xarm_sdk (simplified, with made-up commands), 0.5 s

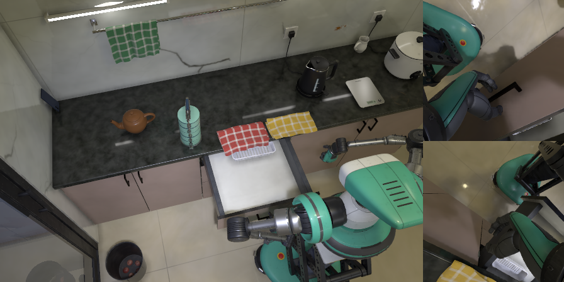R 450 -152 888, 78 0 -62, -62 0 -78, 23, tips 15 28 125, 23 65 125, 6 66 125, -10 40 66, -21 39 60. L 209 239 739, 97 -1 -23, 23 0 97, 41, tips 15 -19 124, 24 -74 125, 7 -75 125, -10 -40 65, -21 -40 58. Base. Camera -290 685 2518, 50 -13 -85, -25 -97 -1
right.set_servo_cartesian([449.8, -151.5, 888.4, -128.3, 0.2, -90.1])
right.set_gripper_position(201)
right.move_thumb(15.2, 27.8, 124.6)
right.move_index(23.5, 65.4, 125.2)
right.move_middle(6.4, 65.7, 125.3)
right.move_ring(-9.7, 40.5, 66.5)
right.move_little(-21.2, 39.2, 59.6)
left.set_servo_cartesian([209.1, 238.7, 738.6, 103.4, 0.0, 89.6])
left.set_gripper_position(359)
left.move_thumb(15.0, -18.8, 124.5)
left.move_index(24.2, -74.0, 124.8)
left.move_middle(6.5, -74.7, 124.8)
left.move_ring(-10.1, -40.2, 64.8)
left.move_little(-21.3, -39.5, 58.4)
base.move(0.0, 0.0, 0.0)

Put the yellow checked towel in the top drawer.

right.set_servo_cartesian([452.5, -151.5, 887.5, -128.4, 0.2, -90.1])
right.set_gripper_position(351)
right.move_thumb(15.2, 19.0, 124.6)
right.move_index(23.5, 74.4, 125.2)
right.move_middle(6.4, 74.5, 125.3)
right.move_little(-21.0, 39.2, 59.7)
left.set_servo_cartesian([192.4, 236.3, 742.0, 102.6, -0.4, 89.4])
left.set_gripper_position(363)
left.move_thumb(15.4, -18.9, 124.8)
left.move_index(24.3, -74.7, 124.8)
left.move_middle(6.4, -74.7, 124.8)
left.move_ring(-10.1, -40.3, 66.0)
left.move_little(-21.2, -39.4, 59.7)
base.move(-0.2, 0.0, 0.0)
